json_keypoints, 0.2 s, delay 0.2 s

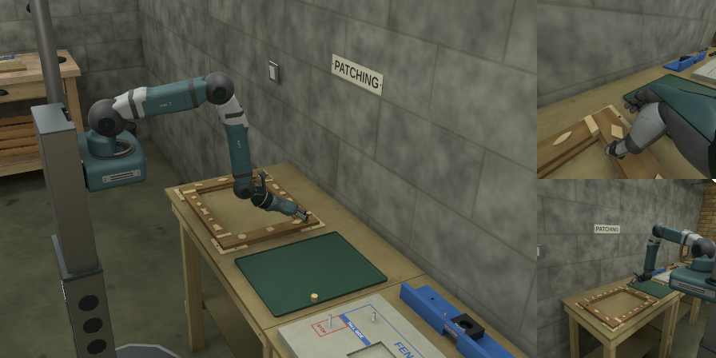R 636 -136 65, 56 35 -75, 53 -85 0, 75, tips 15 2 124, 21 92 126, 4 92 125. Base. Camera -216 -1594 1073, 41 79 -46, 89 -45 0
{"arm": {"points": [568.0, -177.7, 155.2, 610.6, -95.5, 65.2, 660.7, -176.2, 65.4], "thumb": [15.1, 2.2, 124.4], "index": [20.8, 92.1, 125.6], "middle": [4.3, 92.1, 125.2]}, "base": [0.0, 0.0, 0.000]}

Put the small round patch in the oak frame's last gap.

{"arm": {"points": [582.8, -268.5, 175.4, 606.4, -215.3, 66.2, 641.0, -264.7, 66.3], "thumb": [15.1, 20.1, 124.4], "index": [21.4, 73.8, 125.5], "middle": [4.4, 71.6, 125.1]}}
